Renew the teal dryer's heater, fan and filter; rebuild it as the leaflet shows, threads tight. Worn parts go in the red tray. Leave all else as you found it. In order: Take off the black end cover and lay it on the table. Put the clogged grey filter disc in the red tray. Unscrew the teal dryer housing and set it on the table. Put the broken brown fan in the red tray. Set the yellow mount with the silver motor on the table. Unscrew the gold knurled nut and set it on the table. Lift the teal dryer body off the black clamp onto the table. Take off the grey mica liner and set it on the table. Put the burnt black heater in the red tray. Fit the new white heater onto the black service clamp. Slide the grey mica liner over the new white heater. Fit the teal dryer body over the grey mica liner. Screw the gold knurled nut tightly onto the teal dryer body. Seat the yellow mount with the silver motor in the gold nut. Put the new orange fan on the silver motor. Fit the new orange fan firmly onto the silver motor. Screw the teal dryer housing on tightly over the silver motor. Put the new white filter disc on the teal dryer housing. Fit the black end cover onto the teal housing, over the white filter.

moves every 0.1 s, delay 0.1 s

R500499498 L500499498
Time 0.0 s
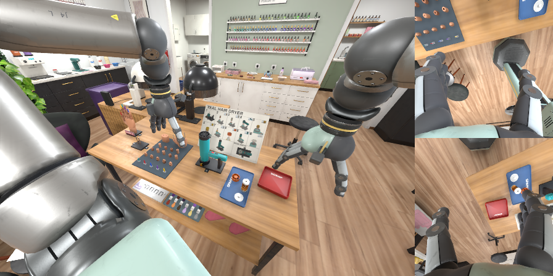C537 R566574311500600500426500567127t500425645i523574647m500574647r477574647e585493236 L463573354500600499573500432126t500576645i523426647m500426647r477426647e408492301 E543536

B501501503
B502503512
B504507525
B506511537
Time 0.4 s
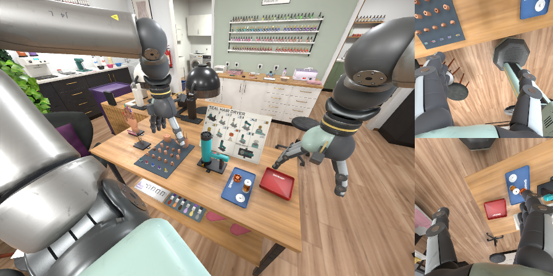C537 R566574311500600500426500567127t500425645i523574647m500574647r477574647e584493236 L463573354500600499573500432126t500576645i523426647m500426647r477426647e408492303 E543536

B508514548
B509516557
B510518565
B510520571
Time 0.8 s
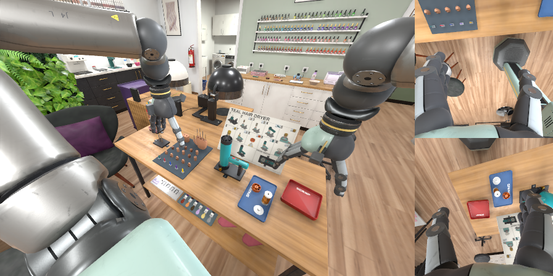C537 R566574311500600500426500567127t500425645i523574647m500574647r477574647e585493233 L463573354500600499573500432126t500576645i523426647m500426647r477426647e410492302 E543536

B511521575
B511522576
B511522577
B511522575
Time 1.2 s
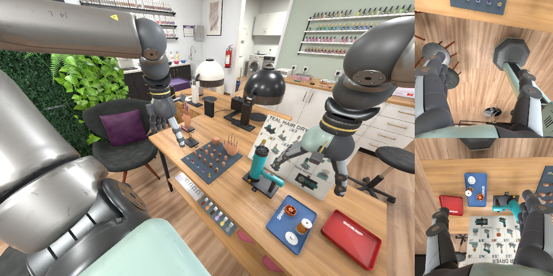C537 R566574311500600500426500567127t500425645i523574647m500574647r477574647e585493232 L463573354500600499573500432126t500576645i523426647m500426647r477426647e411492303 E543536

B511519569
B510518564
B508516556
B507513546
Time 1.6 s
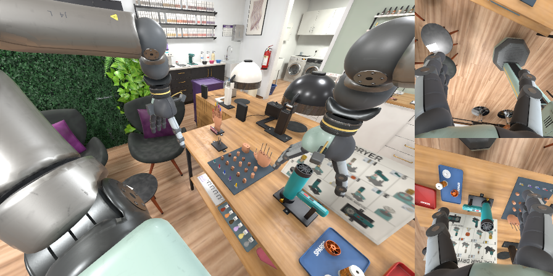C537 R566574311500600500426500567127t500425645i523574647m500574647r477574647e585493233 L463573353500600499573500432126t500576645i523426647m500426647r477426647e410492302 E543536

B506509534
B504506524
B501503510
hold
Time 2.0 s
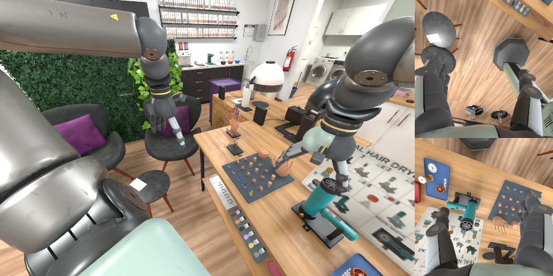C537 R566574311500600500426500567127t500425645i523574647m500574647r477574647e585493235 L463573353500600499573499432126t500576645i523426647m500426647r477426647e409492301 E543536

hold
hold
R499500500
hold
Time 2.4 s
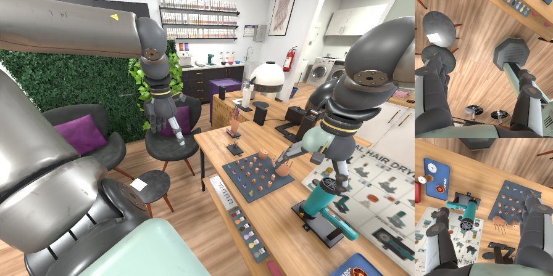C537 R566574311500600500426500567127t500425645i523574647m500574647r477574647e585493237 L463573354500600499573500432126t500576645i523426647m500426647r477426647e408492302 E543536

hold
hold
hold
R500498498 L500497498
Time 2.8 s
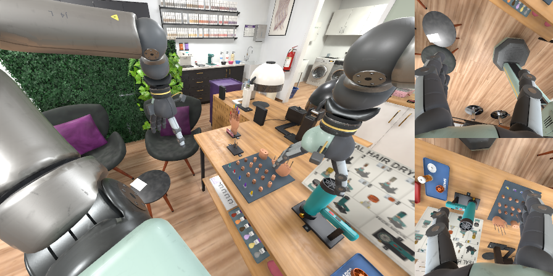C537 R566574311500600500426500567127t500425645i523574647m500574647r477574647e585493236 L463573353500600499573500432126t500576645i523426647m500426647r477426647e408492301 E543536

R500493499e499494502 L500493499e501493502
R500485499e499486502 L500485499e501485502
R500477498e498480501 L500477498e502479501
R500473497e497478501 L500473498e503477499
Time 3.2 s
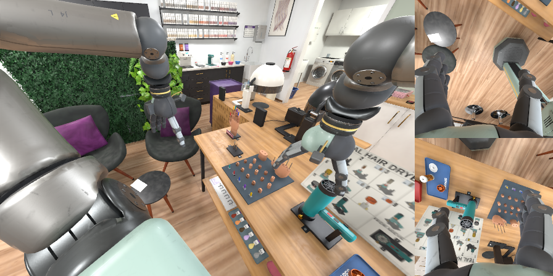C537 R566574311500600500426500567127t500425645i523574647m500574647r477574647e584494236 L463573354500600499573500432126t500576645i523426647m500426647r477426647e408493301 E543536

R500475498e497479501 L500474498e502477500
R500478498e498479502 L500477498e501479502
R500481498e499481502 L500480498e501480503
R500480499e500481502 L500481499e501480502
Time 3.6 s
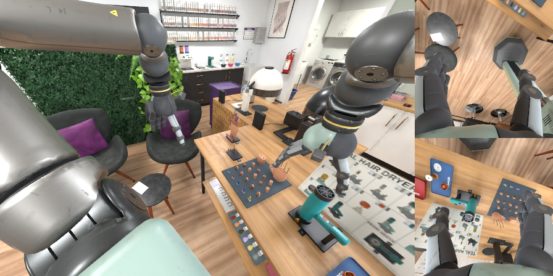C537 R566572311500600500426500567127t500425645i523574647m500574647r477574647e584493236 L463571354500600499573500432126t500576645i523426647m500426647r477426647e408493301 E543536

R500484499e501483503 L500484498e500482504
R500491498e502489503 L500491498e499489504
hold
hold
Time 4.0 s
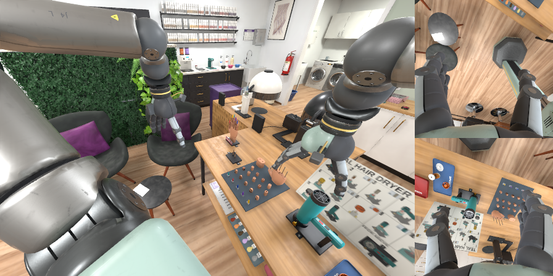C537 R566574311500600500426500567127t500425645i523574647m500574647r477574647e585493237 L463573354500600499573500432126t500576645i523426647m500426647r477426647e408492302 E543536

hold
hold
hold
E488500
E464500
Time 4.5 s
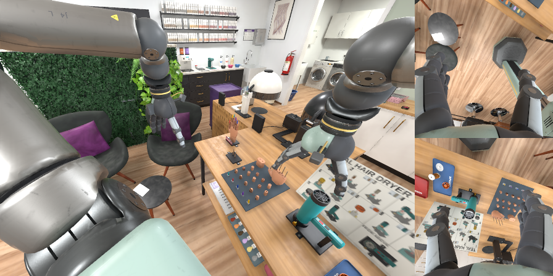C537 R566574311500600500426500567127t500425645i523574647m500574647r477574647e585493237 L463573354500600499573500432126t500576645i523426647m500426647r477426647e408492301 E543536

E431500
E399500
E374500
E358500
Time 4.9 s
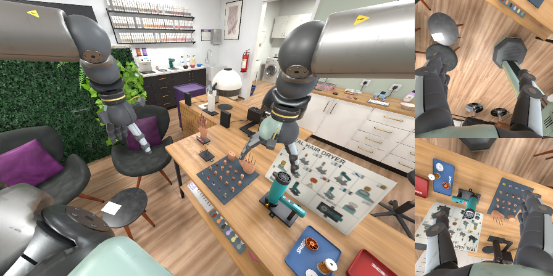C537 R544574324500600500412500548127t500425645i523574647m500574647r477574647e580493256 L434573341500600499587500451126t500576645i523426647m500426647r477426647e393492278 E529536

E355500
E362500
E382500
E412500
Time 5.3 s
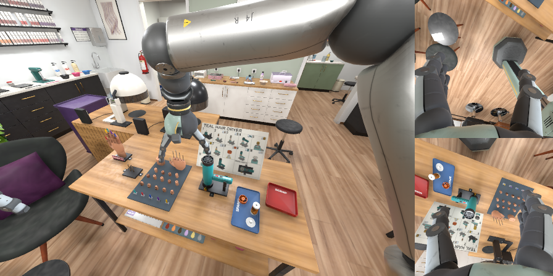C537 R473574331500600500402500482127t500425645i523574647m500574647r477574647e543493301 L376573275500600499599500517126t500576645i523426647m500426647r477426647e384492199 E490536

E447500
hold
hold
hold
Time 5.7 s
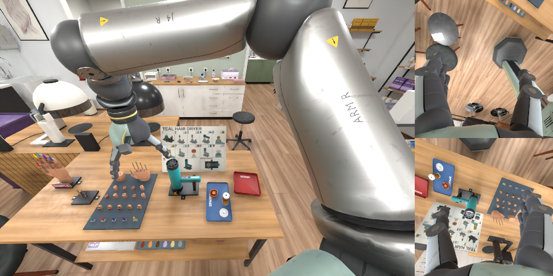C537 R449574322500600500409500459127t500425645i523574647m500574647r477574647e524493309 L368573244501600500592500540126t500576645i523426647m500426647r477426647e394492173 E477536

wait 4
Li500495498r500495498
Li500487494r500487494
Li500477487r500477487
hold
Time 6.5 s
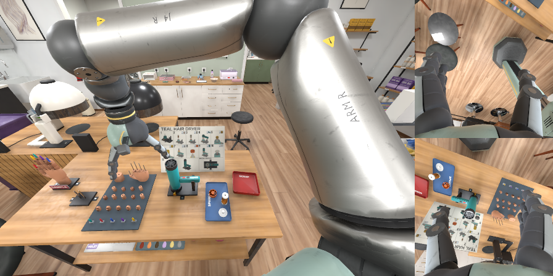C537 R448574321500600500409500459127t500425645i523574647m500574647r477574647e524493309 L368573243501600500591500541126t500576645i523418643m500426647r477418643e394492172 E476536

Li500485489r500485489
Li500491493r500491493
hold
hold
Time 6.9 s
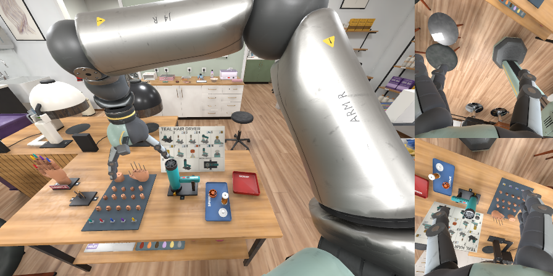C537 R448574321500600500409500459127t500425645i523574647m500574647r477574647e524493309 L368573243501600500591500541126t500576645i523399631m500426647r477399631e394492172 E476536

hold
Ri500505498r500505498
Ri500514493r500514493
Ri500523487r500523487
hold
Ri500513491r500513491
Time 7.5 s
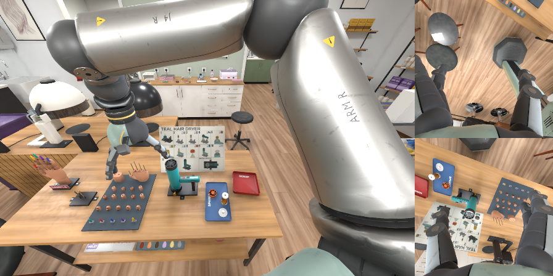C537 R448574321500600500409500459127t500425645i523586641m500574647r477586641e524493309 L368573243501600500591500541126t500576645i523397629m500426647r477397629e394492172 E476536

Ri500509493r500509493
hold
hold
hold
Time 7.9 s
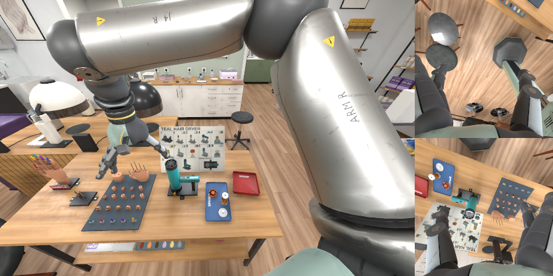C537 R448574321500600500409500459127t500424645i523602629m500574647r477602629e524493309 L368573243501600500591500541126t500576645i523397629m500426647r477397629e394492172 E476536

L501499500501499500500
L500500500502496498500
L499502501504492496500
L497504502507489494500e492513490
L495505504509485492500e490518486
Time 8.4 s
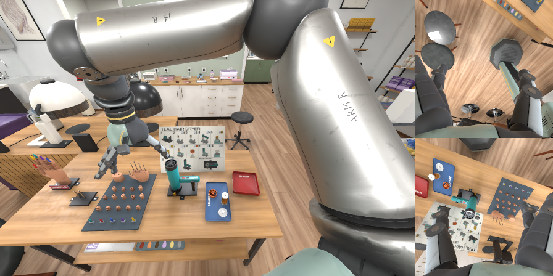C537 R448574321500600500409500459127t500424645i523603629m500574647r477603629e524493309 L368573244503600502590497544126t500576645i523397629m500426647r477397629e393495171 E476536

L494506506511482489500e487524484
L493508509512480486500e483530484
L493510513512477483500e481535485
L493512516511476480500e480539488
